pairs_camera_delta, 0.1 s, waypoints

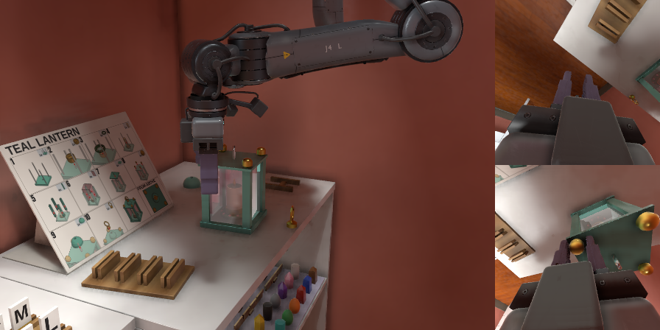R -103 -19 1194, 0 95 30, 52 -26 81, 32. L -66 33 833, 0 95 30, -6 -30 95, 24. Base. Camera 522, 0 -96 -30

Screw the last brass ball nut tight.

R: position x=+0 y=+0 z=+0 rotation rx=-0.2 ry=-51.0 rz=-15.9 | L: position x=+0 y=+0 z=+0 rotation rx=-0.1 ry=+0.4 rz=+0.3 | base forward=+0 left=+0 turn_left=+0.0
